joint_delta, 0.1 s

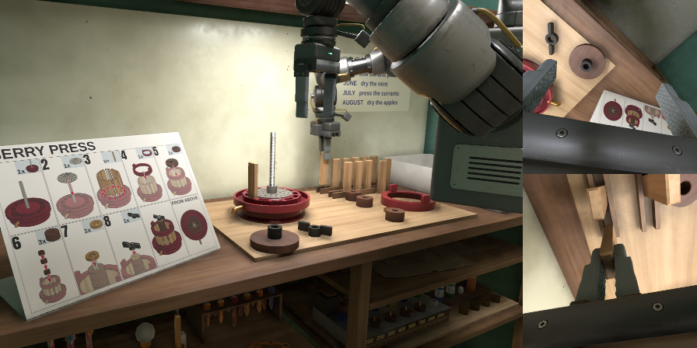R joints 112 38 -128 73 -75 22 60, 591 -440 946, -3 -5 -100, -88 47 0, 11. L joints 133 24 -91 128 -76 41 -161, 363 134 1132, 0 0 -100, 0 100 0, 110. Torso joints 691. Base. Camera 14 876 1169, 53 -83 -20, -84 -54 2

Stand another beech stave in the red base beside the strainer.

R506512531511492523583489 L500500500499499500499500 B500500500
